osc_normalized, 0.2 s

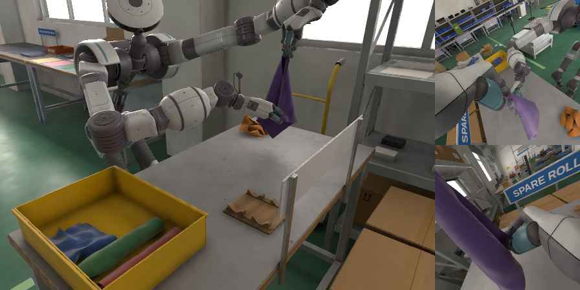R 826 140 1035, 24 83 -51, 96 -28 -1, 0, tips 18 54 153, 31 63 154, 4 64 156. L 828 169 1283, -17 5 -98, 26 97 0, 0, tips 19 -50 153, 29 -64 155, 6 -57 152. Base. Camera 1386 -961 1465, -56 71 -42, 78 62 1

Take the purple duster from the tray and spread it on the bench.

[-0.003, -0.020, 0.002, -0.015, 0.005, 0.014, 1.00, 0.000, 0.000, 0.000, 0.000, 0.000, 0.000, 0.000, 0.000, 0.000, -0.004, -0.001, -0.004, -0.005, -0.005, 0.007, 1.00, 0.000, 0.000, 0.000, 0.000, 0.000, 0.000, 0.000, 0.000, 0.000, 0.000, 0.000, 0.000]
